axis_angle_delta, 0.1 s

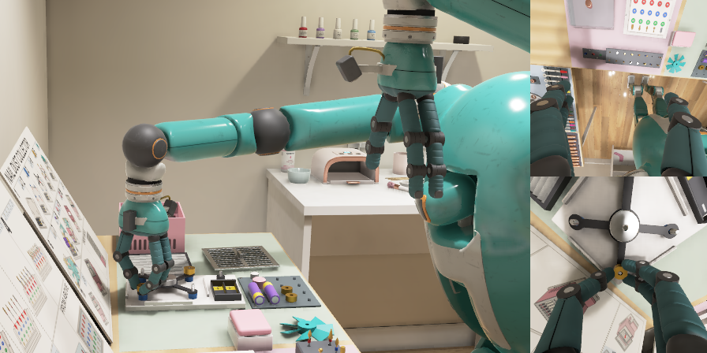R 640 -109 41, 1 -1 -100, -75 66 -2, 8, tips 0 -13 145, 12 12 146, -12 12 146. L 383 302 318, 0 0 -100, 0 -100 0, 126, tips 0 75 145, 12 -74 147, -12 -74 147. Base. Camera 746 1070 481, -25 -95 -21, -97 25 4

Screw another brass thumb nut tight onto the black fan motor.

right position: -0.1 -0.1 0.0; rotation: 0.00 0.00 -1.00 26.0; gripper: 0.0; thumb: 0.0 2.0 -1.0; index: 0.0 -1.5 -0.6; middle: 0.0 -1.5 -0.7
left position: 0.0 0.0 0.0
base: 0.0 0.0 0.0
